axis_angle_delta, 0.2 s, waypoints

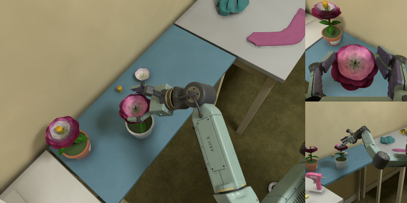R 756 277 225, 74 38 -56, 53 -84 13, 91. Base. Camera 411 483 942, 37 -31 -87, -73 -68 -8

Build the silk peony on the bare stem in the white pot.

position: 0.7 0.1 2.1; rotation: 0.00 0.00 -1.00 0.5; gripper: 7.8
base: 0.0 0.0 0.0
